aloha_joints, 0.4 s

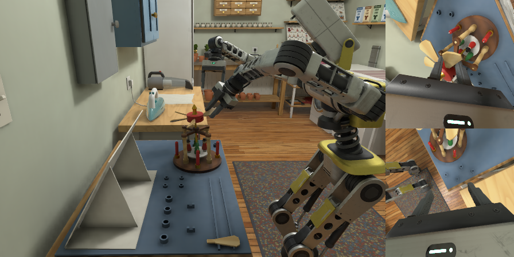R joints 97 54 -70 83 -75 101 -41, 492 -274 298, 9 33 -94, 97 -26 0, 83. L joints 119 8 -114 95 -100 54 -50, 515 -65 231, 58 -22 -79, -41 75 -51, 30. Torso joints 369. Base. Camera 601 1005 562, -1 -94 -35, -100 1 0
[2.083, 0.135, -1.982, 1.660, -1.743, 0.937, -0.865, 0.28, 1.685, 0.948, -1.228, 1.446, -1.304, 1.757, -0.719, 0.75, 0.369, 0.000, 0.000, 0.000]

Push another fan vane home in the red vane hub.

[2.088, 0.045, -1.983, 1.591, -1.731, 1.028, -0.724, 0.19, 1.685, 0.948, -1.228, 1.446, -1.303, 1.757, -0.720, 0.75, 0.369, 0.000, 0.000, 0.000]
